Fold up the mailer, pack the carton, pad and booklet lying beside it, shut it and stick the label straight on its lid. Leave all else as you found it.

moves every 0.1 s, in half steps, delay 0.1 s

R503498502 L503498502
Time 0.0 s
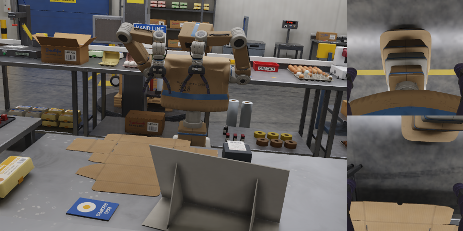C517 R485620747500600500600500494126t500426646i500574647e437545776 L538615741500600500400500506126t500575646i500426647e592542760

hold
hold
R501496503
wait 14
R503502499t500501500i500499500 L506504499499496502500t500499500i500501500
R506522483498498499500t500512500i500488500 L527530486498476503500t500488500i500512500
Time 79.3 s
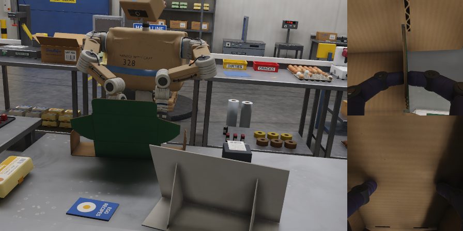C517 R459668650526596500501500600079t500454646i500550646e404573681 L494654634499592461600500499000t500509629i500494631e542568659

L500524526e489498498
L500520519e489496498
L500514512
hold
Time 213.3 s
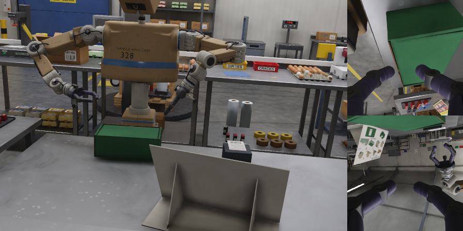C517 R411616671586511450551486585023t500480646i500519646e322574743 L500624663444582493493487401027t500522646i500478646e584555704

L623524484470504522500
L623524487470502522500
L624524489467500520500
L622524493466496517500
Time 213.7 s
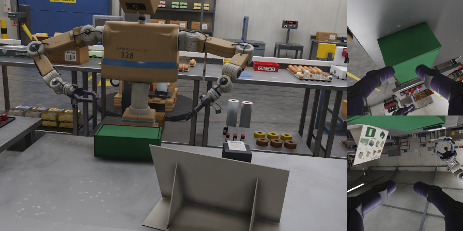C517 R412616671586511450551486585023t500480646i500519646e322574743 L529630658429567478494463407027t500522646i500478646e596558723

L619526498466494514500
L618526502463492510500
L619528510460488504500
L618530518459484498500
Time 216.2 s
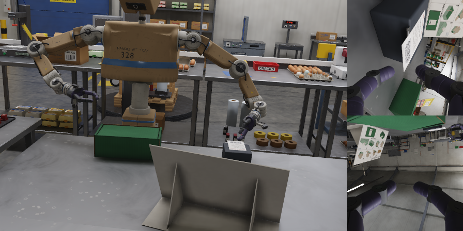C517 R412616671586511450552486585023t500480646i500519646e322574743 L589649661446536424498409458027t500522646i500478646e594582741

L472516466
L479512473
L488506485
hold
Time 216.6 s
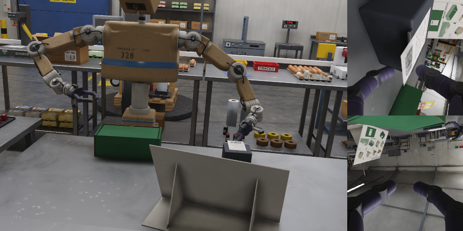C517 R412616671586511450552486585023t500480646i500519646e322574743 L584653653446536424498409458027t500522646i500478646e591585736

L499496502
hold
Lt500495500i500505500
hold
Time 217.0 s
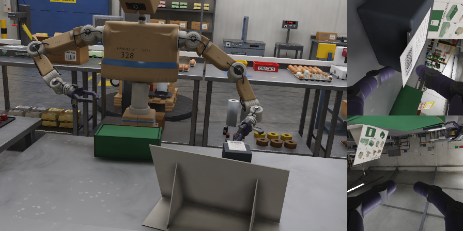C517 R412616671586511450552486585023t500480646i500519646e322574743 L584653653446537424498409458027t500522646i500478646e591585736

Lt500495500
Lt500495500i500505500
Lt500495500i500505500
Lt500495500i500505500
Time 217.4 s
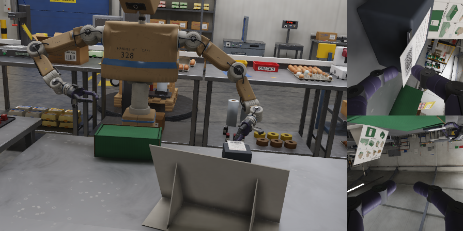C517 R412616671586511450552486585023t500480646i500519646e322574743 L584653653446537424498409458014t500515646i500484647e591585736

Lt500495500i500505500
Lt500495500i500505500
Lt500495500i500505500
Lt500495500i500505500
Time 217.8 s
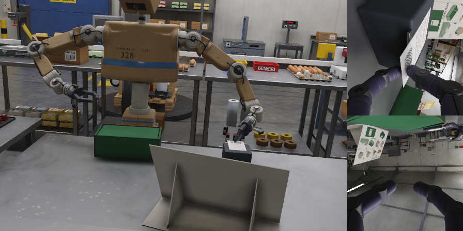C517 R412616671586511450552486585023t500480646i500519646e322574743 L584653653446537424498409458003t500509646i500490647e591585736

L499496502t500500499i500505500
L499488502t500497498i500503498
L499476502t500493496i500509495
L500462504t500488495i500514493
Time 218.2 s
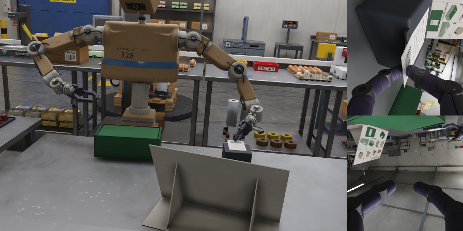C517 R412616671586511450552486585023t500480646i500519646e322574743 L584652653446537424498409458000t500508646i500493647e592584736

L504454512i500515492
L507444516t500491496i500513494
L509438515t500495498i500508497
L508436514t500497499i500505498
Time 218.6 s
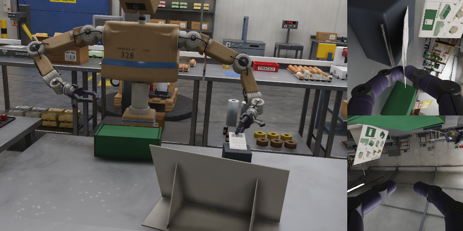C517 R412616671586511450551486585023t500480646i500519646e322574743 L585642655446537424498409458000t500506645i500493646e597574739

L508442514
L504460509
L500484504
hold
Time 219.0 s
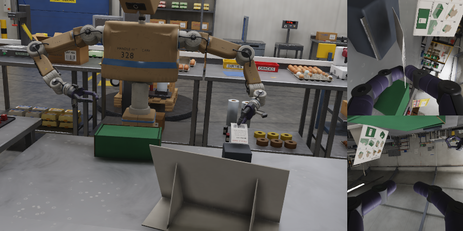C517 R412616671586511450552486585023t500480646i500519646e322574743 L586632657446537424498410457000t500506646i500493646e601563743

hold
Rt500506499i500496500 L446480488
L390462477
Rt500506500 L365456476501502498500t500495498i500506498
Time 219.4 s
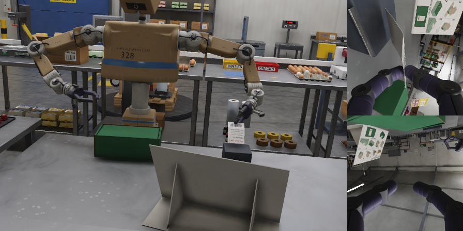C517 R412616671586511450552486585018t500483646i500518646e322574743 L579630655446536424499409458000t500506646i500493646e601561743

Rt500504500i500496500 L365458476502502497500t500494497i500508496
Rt500504500i500496500 L365460476t500493497i500510496
Rt500505500i500496500 L373464481501502498500i500511495
Rt500505500i500496500 L422478490i500509496
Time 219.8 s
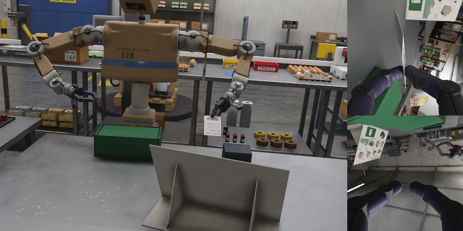C517 R412616671586511450552486585008t500489646i500513646e322574743 L550622649446538425497410457000t500506646i500493646e602558743

Rt500505500i500496500 L473490498t500495498i500508497
Rt500504500i500496500 L496496502500500500500t500496498i500506497
Ri500496500 Li500505498
Ri500495500
